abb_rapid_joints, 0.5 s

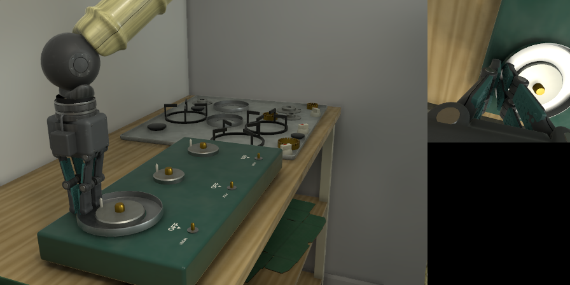R joints 109 -17 30 59 -29 -54 -33, 854 220 84, 0 1 -100, -97 23 0, 7. Torso joints 714. Camera 545 884 417, 13 -94 -32, -99 -13 -1
MoveAbsJ [108.7,-17.1,30.0,58.8,-28.7,-53.9,-33.4], vmax, fine, tool0;
g_MoveTo 6.7;
Set_torso [714.4];

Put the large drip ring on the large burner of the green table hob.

MoveAbsJ [108.3,-17.0,30.1,58.5,-28.5,-54.2,-33.7], vmax, fine, tool0;
g_MoveTo 17.8;
